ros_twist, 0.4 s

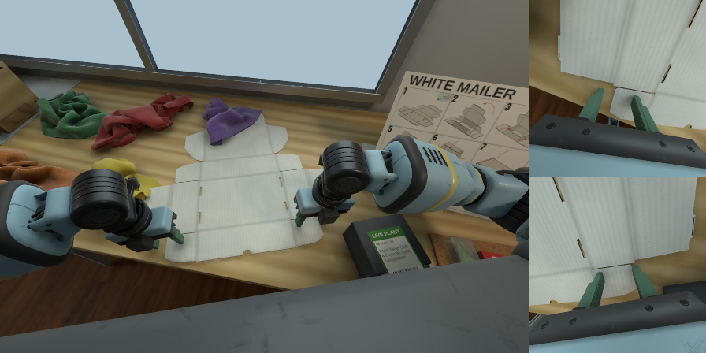R 388 -154 797, 0 10 -99, 2 -99 -10, 49. L 385 195 796, 0 -10 -99, 1 -99 10, 50. Base. Camera 192 -10 1282, 58 -8 -81, -14 -99 0

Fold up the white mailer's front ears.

right_twist: {linear: {x: -0.012, y: -0.024, z: 0.019}, angular: {x: 0.01, y: 0.00, z: -0.02}}
right_gripper: {position: 0.050}
left_twist: {linear: {x: -0.003, y: -0.020, z: 0.020}, angular: {x: -0.01, y: 0.01, z: -0.02}}
left_gripper: {position: 0.050}
cmd_vel: {linear: {x: 0.000, y: 0.000}, angular: {z: 0.000}}
